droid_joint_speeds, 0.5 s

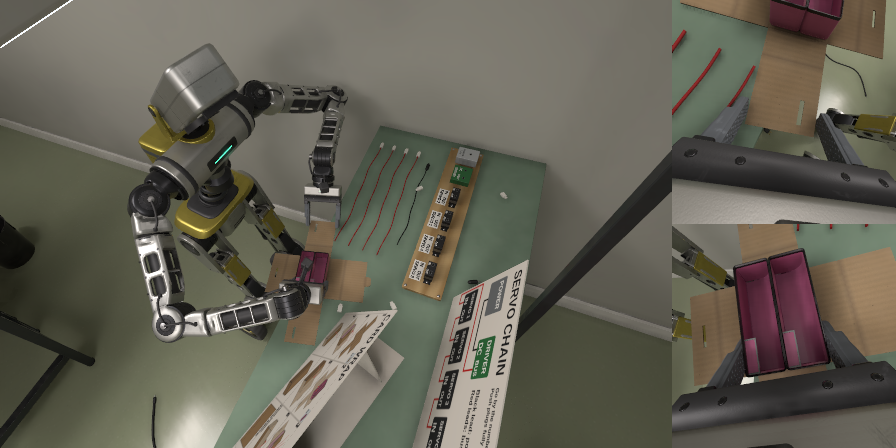R joints 49 42 -50 92 -82 88 -71, 429 -128 22, -21 59 -78, 93 36 1, 83. L joints 44 55 -64 131 -118 58 1, 352 73 15, 23 -58 -78, -93 -36 -1, 84. Torso joints 431. Base. Camera 788 -470 1015, -33 46 -83, 87 49 -7

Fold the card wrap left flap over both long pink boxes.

[0.00, 0.00, 0.00, 0.00, 0.00, 0.00, 0.00, 0.29, 0.40, -0.30, 0.03, -0.02, 0.22, 0.64, 0.25, 0.26, 0.000, 0.000, 0.000, 0.000]
